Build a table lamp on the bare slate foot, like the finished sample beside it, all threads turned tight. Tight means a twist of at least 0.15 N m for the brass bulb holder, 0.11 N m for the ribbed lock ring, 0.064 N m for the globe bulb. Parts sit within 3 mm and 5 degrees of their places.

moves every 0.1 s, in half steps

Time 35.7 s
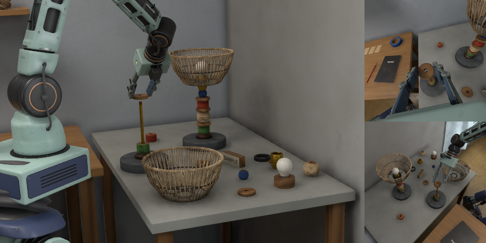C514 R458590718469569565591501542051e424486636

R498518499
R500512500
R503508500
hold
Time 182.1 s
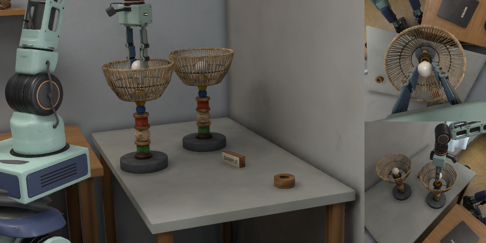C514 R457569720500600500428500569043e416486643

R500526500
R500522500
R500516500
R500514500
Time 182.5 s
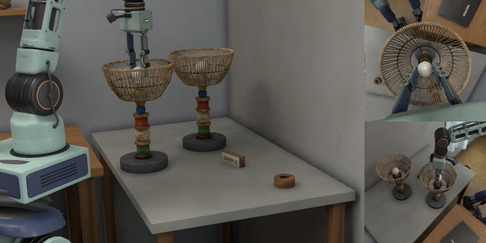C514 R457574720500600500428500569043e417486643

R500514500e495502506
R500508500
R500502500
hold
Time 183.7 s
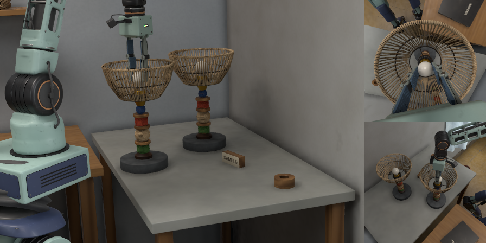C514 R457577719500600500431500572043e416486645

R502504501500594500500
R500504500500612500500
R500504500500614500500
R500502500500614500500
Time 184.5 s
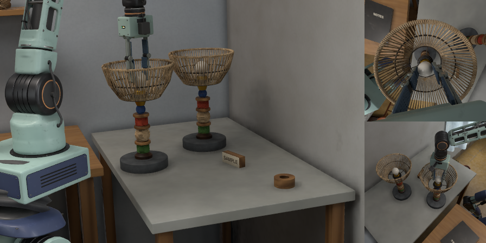C514 R457578719500600500573500568043e414486646

R502500501500612500500
R502500501501614498500
R502500501501612498500
R502500501501612498500
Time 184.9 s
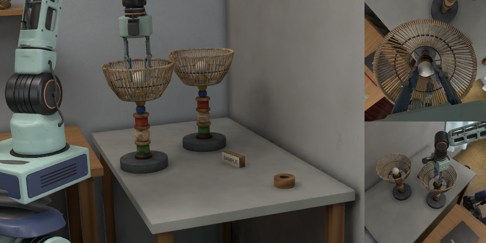C514 R457578719499600500598500480043e413486647

R502500501501612498500
R503500500501612498500
R502500501500612497500
R502500501500614497500
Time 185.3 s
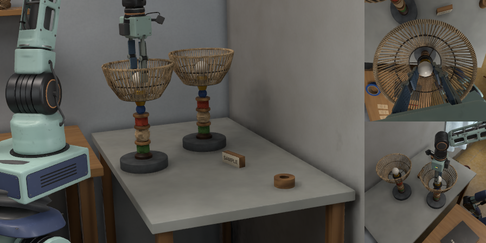C514 R457578720500600500550500413043e411486648

R503500500501612498500
R503500500500612500500
R503500500500612500500e486502512
R503500500501612498500
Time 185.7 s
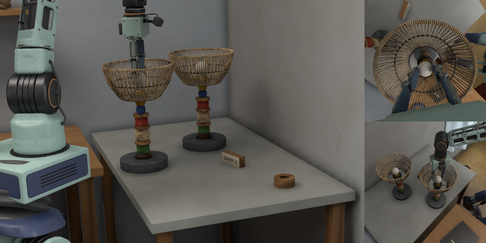C514 R457578720499600500467500406043e409487650

R503500500500612497500
R503500500500612497500
R503500500501612498500
R503500500501612498500
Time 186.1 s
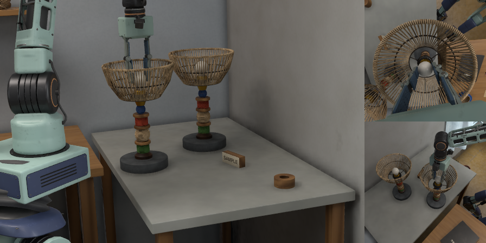C514 R457578720499600500408499462043e407487651

R503500500501612498500
R501500498500614497500
R501498498500604497500
R503498500500566497500
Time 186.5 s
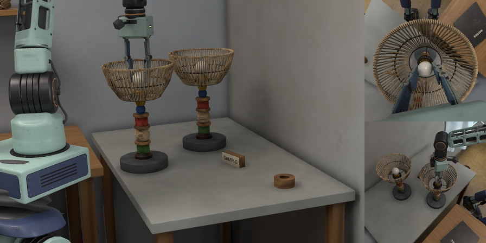C514 R457578720499600500406499533043e404488653

hold
hold
hold
R501498498500500497512
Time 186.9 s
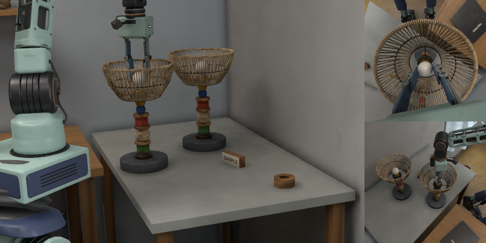C514 R457578720499600500409499542044e404488653

hold
hold
hold
R500502500500474500500
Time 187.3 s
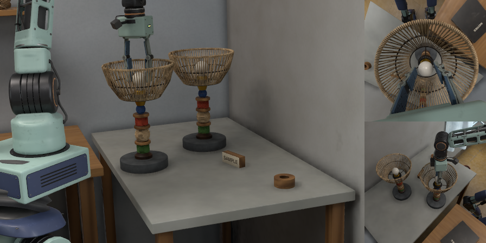C514 R457578719500600500409500542055e404487653

R500500500499428502500
R500500500499398502500
R500500500499388502500
R500500500500388500500
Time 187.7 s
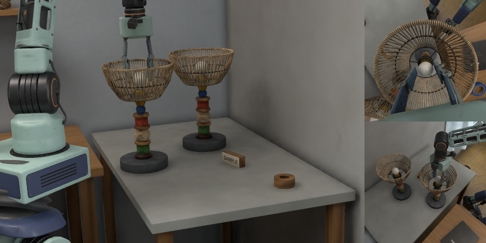C514 R457578719500600500406500466055e406487651

R499500502500388500500
R500500500499388502500
R500500500499388502500
R500500500499390502500
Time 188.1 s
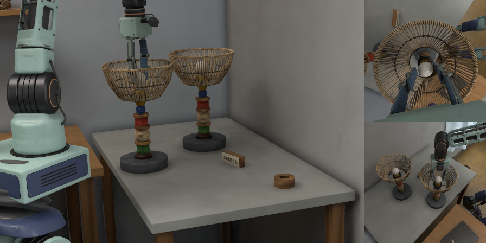C514 R457578720500600500454500411055e408487650

R500500500500388500500
R500500500500388500500
R500500500499388502500
R500500500499388502500
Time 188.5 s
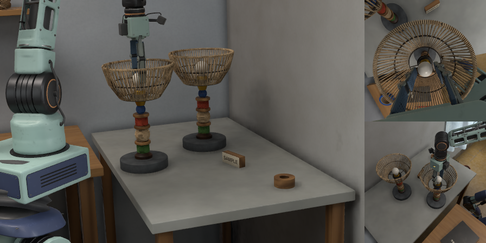C514 R457578720500600500545500411055e410486648

R500502500499386502500
R500500500500388500500
R500500500500388500500
R500500500499388502500
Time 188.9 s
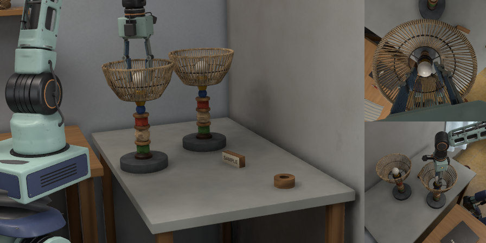C514 R457578719500600500594500465055e412486647

R500500500499388502500
R500500500500386500500e501500498
R500500500500388500500
R499500502500388500500
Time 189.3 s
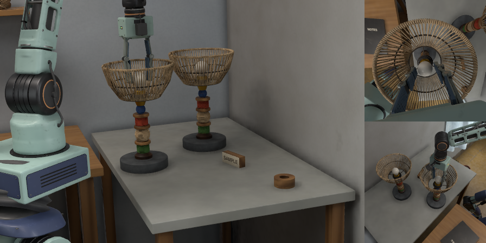C514 R457578719500600500588500548055e413486647

R500500500500388500500
R500500500499388502500
R500500500499388502500
R500500500500388500500
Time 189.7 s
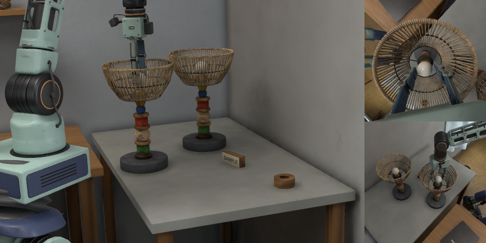C514 R457578720500600500522500598055e415486646

R498500499500388500500
R500500500500386500500
R502500501500388500500
R500500500500414500485
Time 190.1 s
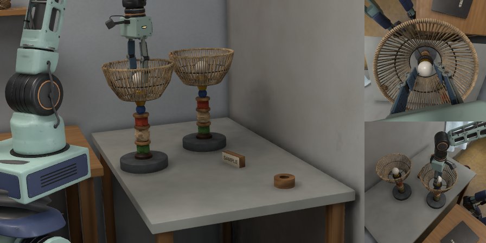C514 R457578719500600500434500575055e417486645

R500500500500460500500
hold
R500500500
hold
hold
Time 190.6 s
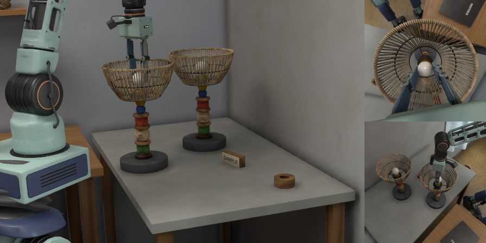C514 R457578720500600500427500569043e417486644

R500500500500546500495
R500500500500594500500
R500500500500610500500
R500500500500610500500
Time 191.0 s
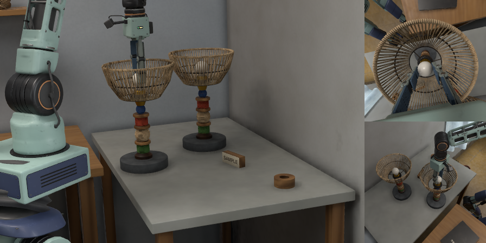C514 R457578720500600500464500593043e416486645

R500500500500612500500
R500500500501612498500
R500500500501612498500
R500500500501612498500
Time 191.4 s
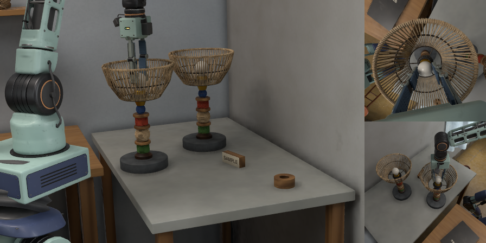C514 R457578719500600500555500583043e415486646

R500500500501612498500
R502500501501612498500
R502500501501612498500e485500507
R502500501501612498500
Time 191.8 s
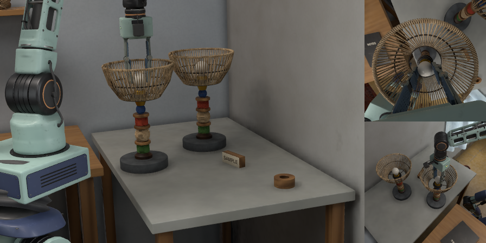C514 R457578719499600499597501524043e413487648

R502500501501610498500
R502500501500610497500
R502500501500610497500
R502500501500612497500
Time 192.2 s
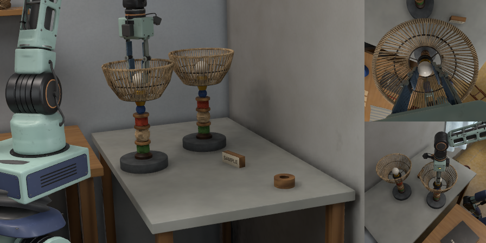C514 R457579719499600500583501444043e411487649

R503500500500612497500
R503500500500612497500
R503500500500610497500
R503500500500610497500
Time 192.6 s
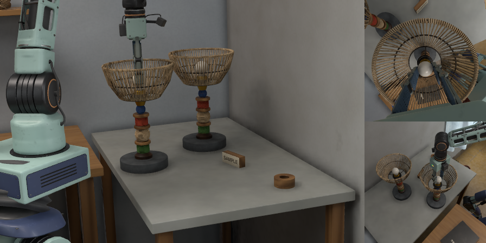C514 R456579720499600500502500400043e409487649

R503500500498612499500
R503500500500612500500
R503500500501610498500
R503500500500612497500
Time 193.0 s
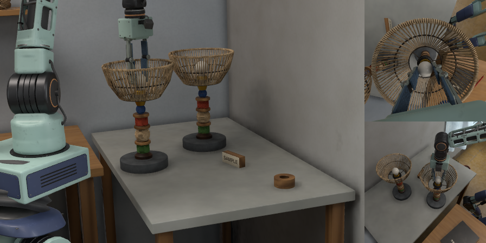C514 R456579720499600500427500432043e408487650

R503500500500610497500
R503500500501612498500
R501500498501612498500
R501500498500604497500
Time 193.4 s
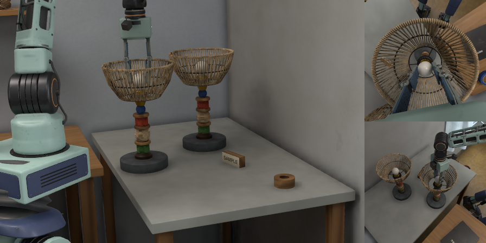C514 R457579720499600500400499509043e405487652

R501498498500564497500
R501498498500522497500
hold
hold
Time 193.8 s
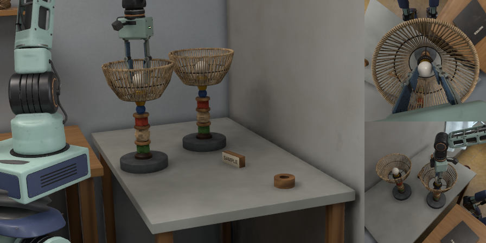C514 R457579720500600500407500537043e404488653

R501498498500500500512
hold
hold
R500500500
